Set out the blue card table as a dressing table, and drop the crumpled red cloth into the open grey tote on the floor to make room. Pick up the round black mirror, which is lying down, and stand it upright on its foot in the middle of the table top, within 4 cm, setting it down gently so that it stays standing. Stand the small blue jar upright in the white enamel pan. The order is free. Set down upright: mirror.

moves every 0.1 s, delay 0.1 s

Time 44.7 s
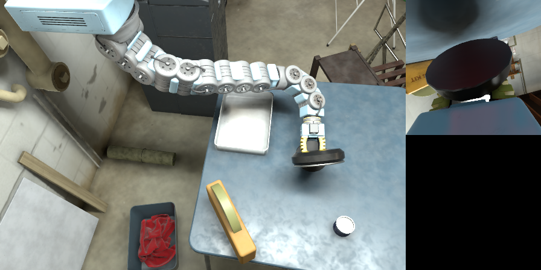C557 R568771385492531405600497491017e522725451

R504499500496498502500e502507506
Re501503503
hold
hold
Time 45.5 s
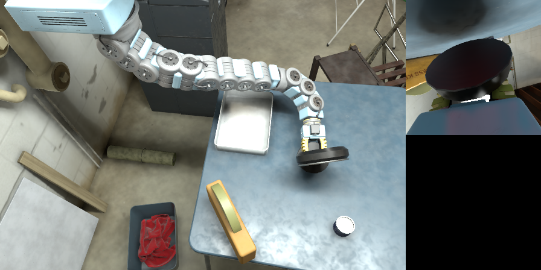C557 R569772384496525403600500496016e523728453

R502512499499497499500
R502510504500497499500
R502506508501499500500
R502504508503500500500
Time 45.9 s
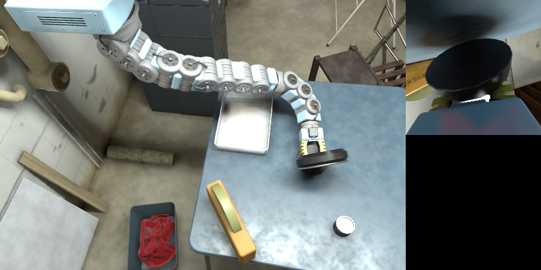C557 R570777385500526403600500500016e521731453

R501505511504500500500
R499505509504500500500
R500505508505500500500
R501504507505500500500
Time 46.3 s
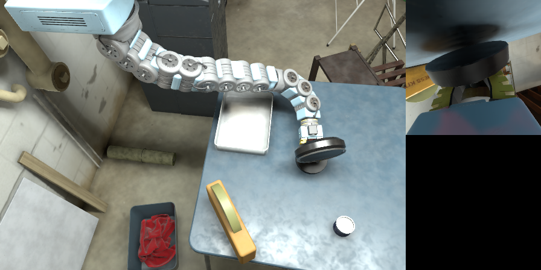C557 R570779389500531405600500500015e521731454

R501504506504500500500
R500505506503500500500
R500505506504500500500
R500505506504500500500
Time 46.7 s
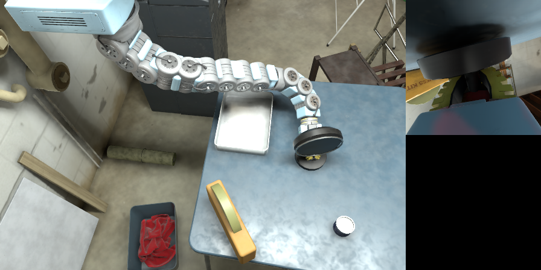C557 R570781391500535406600500500000e521729454

hold
R500502502
hold
hold
R500501502
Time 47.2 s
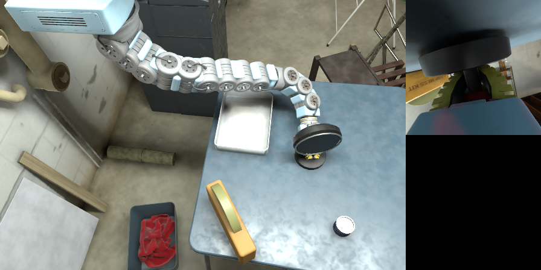C557 R570782392500537407600500500000e521729454

R500502502500500500500
R500502502499500500500
R500502503498500500500
R501501501498500500500
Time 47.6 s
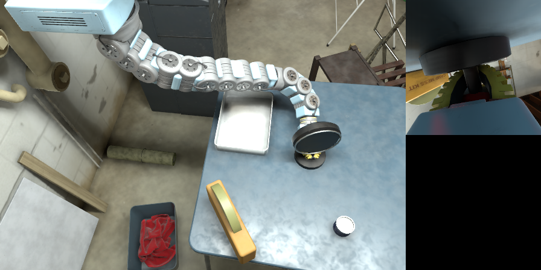C557 R570783393500535406600501500000e520731456

R501500501498500499500
hold
hold
hold
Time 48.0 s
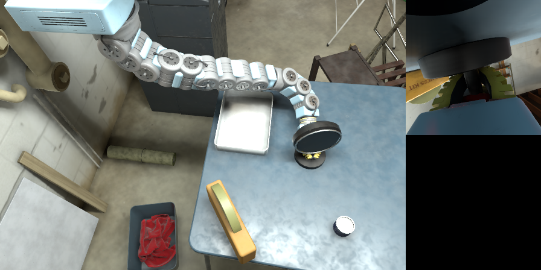C557 R570783393500533406600500500000e520733458

R500501500499500500540
R500501501499500500540
R500499501499500500540
R501498499499500500540
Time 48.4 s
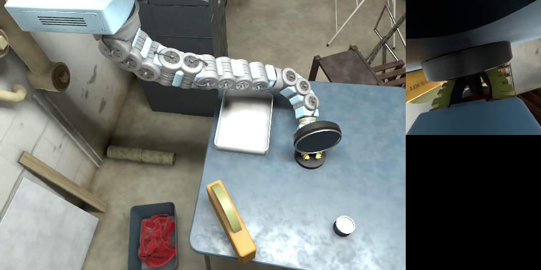C557 R570784393500532405600500500029e520734459

R500499499500501500540
R500499500500500500540
R500499500500500500500
hold
